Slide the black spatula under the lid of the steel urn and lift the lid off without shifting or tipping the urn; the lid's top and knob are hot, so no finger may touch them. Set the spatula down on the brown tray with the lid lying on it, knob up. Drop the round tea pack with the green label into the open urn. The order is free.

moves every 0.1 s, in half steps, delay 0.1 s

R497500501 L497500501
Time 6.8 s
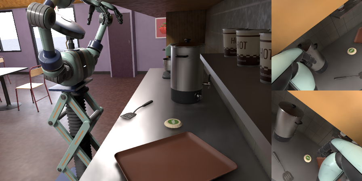C518 R449493535500600500598500479096t515488623i521606624m504606625r487607622e395484475 L462492587501600500402500520096t515512623i521394624m504394625r487393622e438483664

R497510501t500503501i500497501m500496500r500496500
R499526497t500507501i500493501m500493500r500493500
R500550493500502500500t500510501i500490501m500490500r500490500
R503576488500504500500t500511500i500490500m500490500r500490500 L496498499
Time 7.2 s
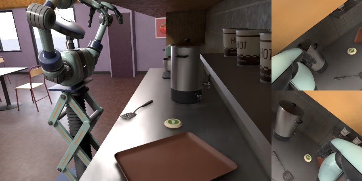C518 R450497535500600500598500479092t515493624i521600626m504601625r488601622e395485474 L462492587500600500402500520096t515512623i521394624m504394625r487393622e438484664

R507598486500504500500t500510500i500491500m500489500r500490500e519536457
R507610486500504500500t500510500i500490500m500489500r500490500e519540457
R509614487t500510500i500490500m500489500r500490500e526540462
R513612492500504500500t500511500i500489500m500490500r500489500e532536471
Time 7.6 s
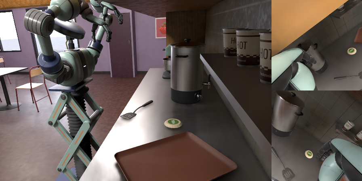C518 R452519531501600500597499476065t515506624i521586626m504587625r488588622e396492465 L462492587500600500402500520096t515512623i521394624m504394625r487393622e438484664

R522606503500506500500t500506500i500498500m500499500r500495500e543526486
R537600517500506500500t501517498i500492499m500496499r500496500e560516504
R550592534500508500500t500499500i500498500m500497500e577504525
R559586545500510500500t499500500m500499500e589500543
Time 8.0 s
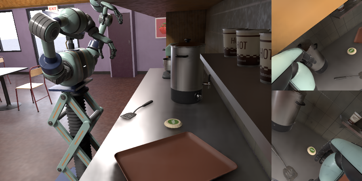C518 R458542533500600500596500472043t516521624i521577625m504580625r488579622e402496463 L462492587500600500402500520096t515512623i521394624m504394625r487393622e438484664

R565582551500510500500t499495500m500499500e597502556
R568580553501508498500t500499500m500499500e598508561
R568580553501508498500
R566580552501510498500
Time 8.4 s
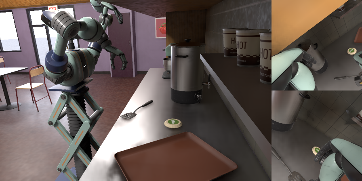C518 R473560544499600500594501466047t515516624i521578626m504578625r488579622e419495474 L462492587500600500402500520096t515512623i521394624m504394625r487393622e438483664

R567580550499510497500
R567582550499510497500
R563586550501510498500
R560590547501512498500e578556570
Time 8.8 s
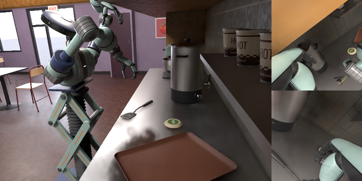C518 R488578554499600500591501459047t515516624i521578626m504578625r488579622e438500489 L462492587500600500402500520096t515512623i521394624m504394625r487393622e438483664

R556592542499512497500e571560570
R554594541499512497500e566570566
R553594540502512497500e561578563
R553594540502510497500e559598552
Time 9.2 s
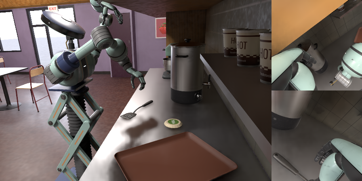C518 R500599563499600500587501451047t515516624i521578626m504578625r488579622e452511505 L462492587500600500402500520096t515512623i521394624m504394625r487393622e438483664

R551590539499510497500e560626533
R547584534499510497500e553646521
R537568527501510498500e537628517
R524548518e520592513
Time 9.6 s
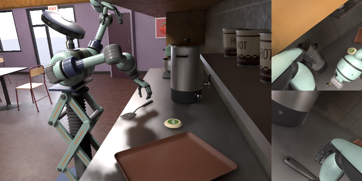C518 R511618572500600500583500445047t515516624i521578626m504578625r488579622e464533513 L462492587500600500402500520096t515512623i521394624m504394625r487393622e438483664

R513524509501504498500e510558507
Re505530503
R499498502
hold
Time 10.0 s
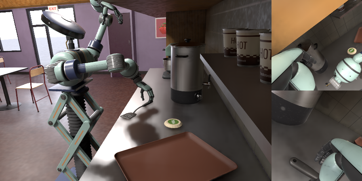C518 R514623573500600500582500443047t515516624i521578626m504578625r488579622e466545515 L462492587500600500402500520096t515512623i521394624m504394625r487393622e438483664

hold
hold
hold
R494496501
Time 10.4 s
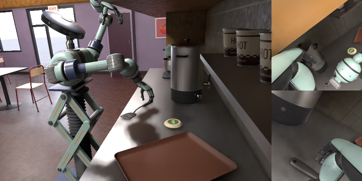C518 R514624573500600500582500443047t515516624i521578626m504578625r488579622e466545515 L462492587500600500402500520096t515512623i521394624m504394625r487393622e438483664

hold
R496498499
hold
hold
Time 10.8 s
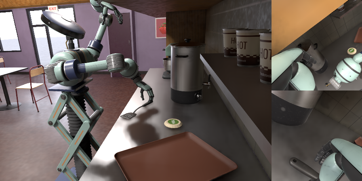C518 R514623573500600500582500443047t515516624i521578626m504578625r488579622e466545515 L462492587500600500402500520096t515512623i521394624m504394625r487393622e438483664

R497500501
R497504501e503524499
R499506502500502500500e504536501
R500508500e504538501
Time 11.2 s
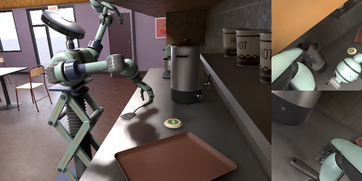C518 R514624573500600500582500443047t515516624i521578626m504578625r488579622e466546515 L462492587500600500402500520096t515512623i521394624m504394625r487393622e438484664

R500508500498502499500e503534502
R498510499e502530501
R497510501500502500500e501532498
R497510501e501534498
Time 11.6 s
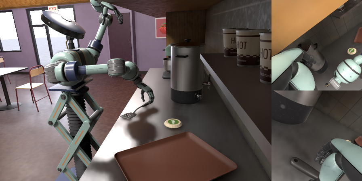C518 R514626573500600500581499441047t515516624i521578626m504578625r488579622e467551515 L462492587500600500402500520096t515512623i521394624m504394625r487393622e438483665

R497508501e502530501
R496510499e500530500
R497510501e500532500
R497510501e501532503
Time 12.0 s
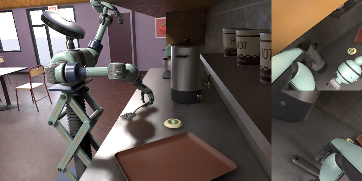C518 R514628573500600500581500441047t515516624i521578626m504578625r488579622e467556514 L462492587500600500402500520096t515512623i521394624m504394625r487393622e438483664

R497510501e498532496
R497508501e498532499
R496498499e501504506 L497500501
R496498499
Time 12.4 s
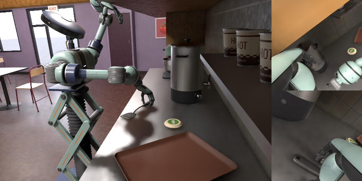C518 R514630573500600500581500441047t515516624i521578626m504578625r488579622e467561513 L462492587500600500402500520096t515512623i521394624m504394625r487393622e438483664

hold
hold
hold
hold
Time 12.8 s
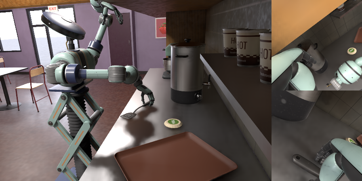C518 R514630573500600500581500441047t515516624i521578626m504578625r488579622e467560513 L462492587500600500402500520096t515512623i521394624m504394625r487393622e438484664

R496496502
R497494501e501518503
R497494501e498518496
hold
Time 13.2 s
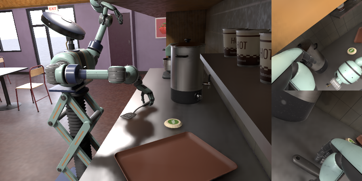C518 R514630573500600500581500441047t515516624i521578626m504578625r488579622e467560513 L462493587500600500402500520096t515512623i521394624m504394625r487393622e438484664

hold
hold
hold
R497496501
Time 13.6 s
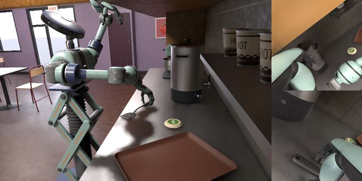C518 R514629573500600500581500441047t515516624i521578626m504578625r488579622e467561513 L462492587500600500402500520096t515512623i521394624m504394625r487393622e439483665

hold
R497496501
hold
hold
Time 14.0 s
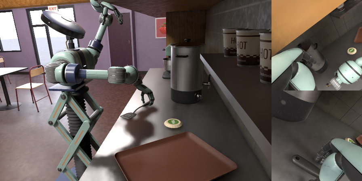C518 R514629573500600500581500441047t515516624i521578626m504578625r488579622e467561513 L462492587500600500402500520096t515512623i521394624m504394625r487393622e439483665

hold
Rt500503500i500496500m500497500r500496500
Rt500505500i500495500m500495500r500495500
Ri500495500r500495500
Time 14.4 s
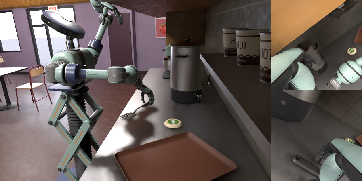C518 R514629573500600500581500441043t515518624i521576626m504576625r488576622e467561513 L462492587500600500402500520096t515512623i521394624m504394625r487393622e438483665

Rt500504500i500494500m500495500r500495500
Rt500503500i500494500m500495500r500495500
Rt500503500i500494500m500495500r500495500
Rt500504500i500494500m500495500r500495500
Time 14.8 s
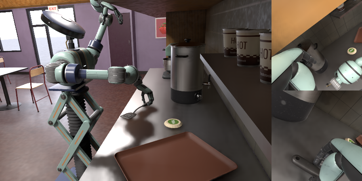C518 R514629573500600500581500441032t515522624i521568626m504569625r488570622e467561513 L462492587500600500402500520096t515512623i521394624m504394625r487393622e438483665

Ri500494500m500495500r500495500
Rt500504500i500494500m500495500r500495500
Rt500504500i500494500m500495500r500495500
Rt500499500i500499499m500495500r500495500
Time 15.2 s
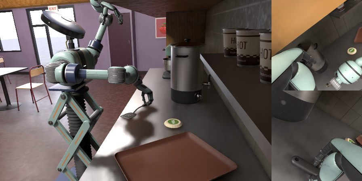C518 R514629573500600500581500441022t515526624i521562626m504563625r488563622e467561513 L462492587500600500402500520096t515512623i521394624m504394625r487393622e439483665

Rt500499500i500499499m500495500r500495500
Rt500504499i500496499m500500499r500494500
Rt501511498i500493499m500500499r500495500
Rt501516497i500491498m500499499r500498499
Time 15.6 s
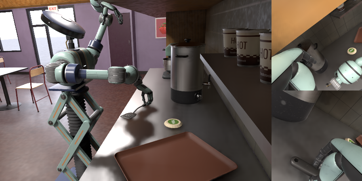C518 R514629573500600500581500441021t515525624i521560626m504561625r487558622e467561513 L462492587500600500402500520096t515512623i521394624m504394625r487393622e439483665

Rt501516496m500497499r500497499
R492500494500496500500
R485500483500490500500i499491497m500498499
R478500471500482500500
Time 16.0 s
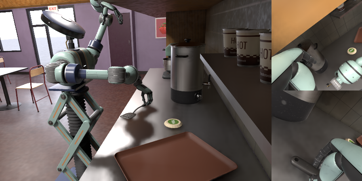C518 R514629572500600500582500443019t516526624i522560626m504560625r487558622e467561512 L462492587500600500402500520096t515512623i521394624m504394625r487393622e439483665

R472500459500472500500r501497499
R466500453499468502500
R466500450499466502500
R465500452500466500500e476490424
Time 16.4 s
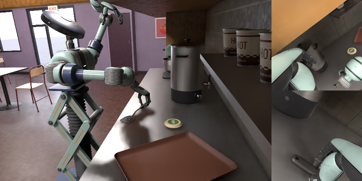C518 R508629564500600499592500461019t517527624i521560626m504560624r488557622e464559499 L462492587500600500402500520096t515512623i521394624m504394625r487393622e439483665

R465500452502468501500e473488426
R465500452501468503500t498514497i499490497
R465500452499466502500
R466502453500466500500
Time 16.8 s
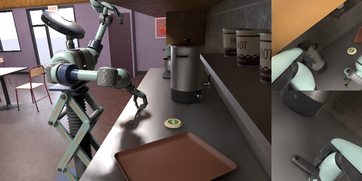C518 R501629553500600500599500485019t516527625i521560626m504560624r488557622e458556482 L462492587500600500402500520096t515512623i521394624m504394625r487393622e438483665

R466502453502466501500
R465502452499466502500e454488435
R466502450499466502500
R466502450501468503500
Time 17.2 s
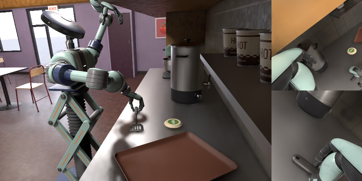C518 R494629543501600499599500511019t516527625i520560626m504560624r488556622e448553467 L462492587500600500402500520096t515512623i521394624m504394625r487393622e439483665

R465502452501468503500
R465502452500466500500
R466502450500466500500
R466502450499466502500t497513496i500489496m500499500e446478461
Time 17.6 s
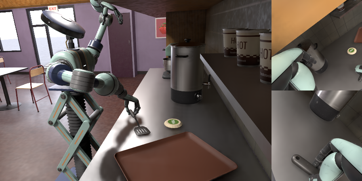C518 R487629533501600500594500535019t516527625i520561626m504560624r488556622e435551454 L462492587500600500402500520096t515512623i521394624m504394625r487393622e439483665

R466502450499466502500
R466502450501466503500
R466502450501466503500e449490473
R466502450500468500500e449500475
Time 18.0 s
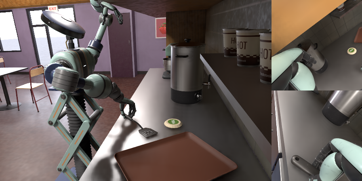C518 R480629523500600500582500558019t515526624i521560626m504560625r488556622e421547445 L462492587500600500402500520096t515512623i521394624m504394625r487393622e439483665

R465502452500468500500e455502481
R465502452501466503500e461504486
R466502453501466503500e465512488
R465500452499466502500e465514488
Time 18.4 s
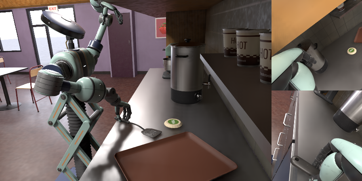C518 R472629512500600500565500576019t515526624i521559626m504560625r488557622e407548439 L462492587500600500402500520096t515512623i521394624m504394625r487393622e438484665

R465500452499466502500e468522490
R465500452501466503500e470526492
R465500455502466501500e477518494
R464498454500464500500
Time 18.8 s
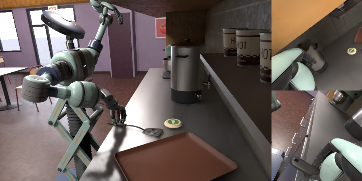C518 R466629502500600500544500590019t514526624i521559626m504560625r488557622e394553435 L462493587500600500402500520096t515512623i521394624m504394625r487393622e439483665

R465498455500464500500
R466500453499466502500t500515497i500491497
R466498453499466502500
R465498452500466500500
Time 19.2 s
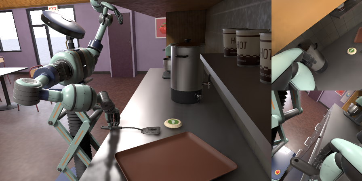C518 R459629492500600500520500598019t514526625i521559626m504560625r488557622e386555434 L462492587500600500402500520096t515512623i521394624m504394625r487393622e439483665

R464498454502466501500
R465498452500468500500
R467498452499470502500
R469498453499478502500
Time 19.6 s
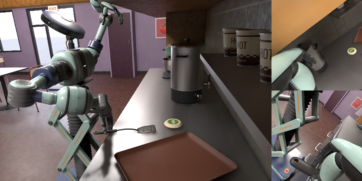C518 R451629481501600500496500600019t514526625i522559626m504560625r488558622e381556434 L462492587500600500402500520096t515512623i521394624m504394625r487393622e439483665

R473498451499488502500t501514496i499491497
R476498450
R477500448500498500500
R476500450
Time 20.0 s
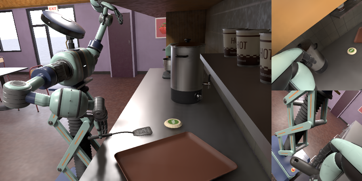C518 R446629471500600500488500599019t514526625i521559626m504560625r488558622e376557434 L462492587500600500402500520096t515512623i521394624m504394625r487393622e439483665

R476498450
R476498450
R477500451
R476504460499500497500
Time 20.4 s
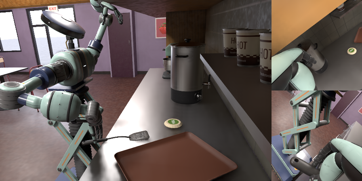C518 R441629460500600500487500599019t514526624i521559626m504560625r488558622e370558435 L462492587500600500402500520096t515512623i521394624m504394625r487393622e439483665

R473510472500500493500
R474512485501500488500t502515497
R477512494501502488500
R484508499500502493500
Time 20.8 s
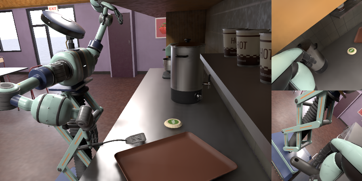C518 R437631454507600501487500599019t515526625i521559626m504560625r488557622e363559436 L462492587500600500402500520096t515512623i521394624m504394625r487393622e439483665

R492504502
hold
hold
R497500501
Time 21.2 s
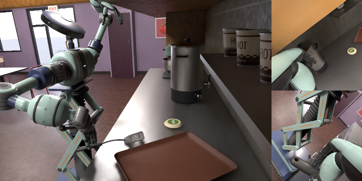C518 R436632454509600501488500599019t516526625i521560626m504560625r488557622e360559437 L462492587500600500402500520096t515512623i521394624m504394625r487393622e439483665

Rt500507499i500495499m500499500r500499499
Rt499500500i500499500m500499500r500500501
Rt500499500i500501500m500501500r500501500
Rr500501500
Rt500500499i500501500m500502500r500501499
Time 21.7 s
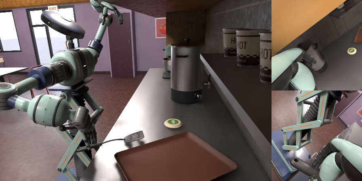C518 R436632454509600501488500599021t515524625i521560626m504560625r488558623e360560437 L462492587500600500402500520096t515512623i521394624m504394625r487393622e439483665

Rt500499500i500501500m500502500r500502500
Rt500495500i500506500m500506500r500506500
Rt500494500i500511499m500509500r500510500
Rt500493499i500513499m500511500r500514500
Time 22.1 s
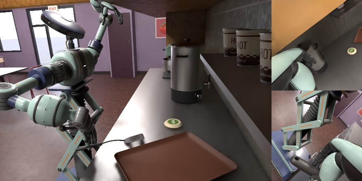C518 R436632454509600501488500599026t515523625i521563626m504564625r488561622e360559437 L462492587500600500402500520096t515512623i521394624m504394625r487393622e439483665

Rt500493499i500511499m500511500
Rt500496500r500509500
Rt500499500
Rt500501500
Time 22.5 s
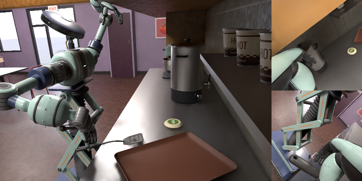C518 R436632454509600501488500599047t515515624i521577625m504577625r488575622e360559437 L462492587500600500402500520096t515512623i521394624m504394625r487393622e439483665

hold
R497488501
R497468501
R497450501500504500500
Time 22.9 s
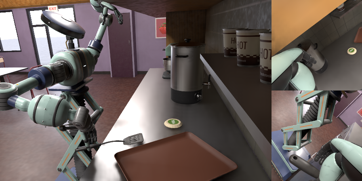C518 R436631454509600501488500599048t515516624i521578625m504578625r488578622e360559437 L462492587500600500402500520096t515512623i521394624m504394625r487393622e439483665

R496438499500512500500e503506502
R495444497500530500500
R496464495500554500500
R494482494502570501500
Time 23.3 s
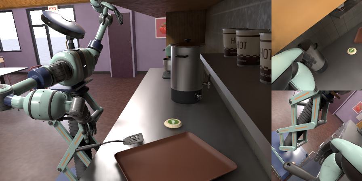C518 R436620454509600499499501600047t515516624i521578625m504578625r488578622e354562438 L462492587500600500402500520096t515512623i521394624m504394625r487393622e439483665

R494488494500574500500e460512516
R496488492500576500500e461516519
R497486493501578498500
R497486493501578498500
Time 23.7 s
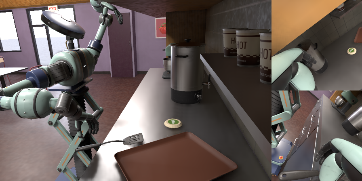C518 R435617452507600495551501586047t515516624i521578625m504578625r488578622e341566444 L462492587500600500402500520096t515512623i521394624m504394625r487393622e439483665

R494490494500578500500
R496490492502578501500e484490509
R497492491505576503500e494490501
R496498488512574508500e508490491
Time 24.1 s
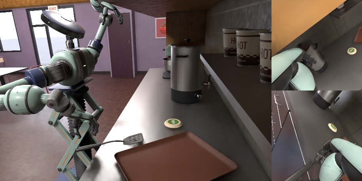C518 R435615450503600492590501543047t515516624i521578625m504578625r488578622e330565451 L462492587500600500402500520096t515512623i521394624m504394625r487393622e439483665

R494508484523572513500e521490483
R493516481530570516500e533490476
R492518480533568515500e538492475
R492520480535566516500e537492474
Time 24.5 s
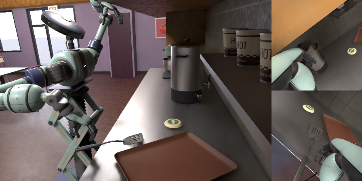C518 R434616448494599508599507491047t515516624i521578625m504578625r488578622e329564452 L462492587500600500402500520096t515512623i521394624m504394625r487393622e439483665

R489520481537566517500e537492474
R489520481535568519500e537492474
R489520481534568518500e534498477
R489520481534568518500
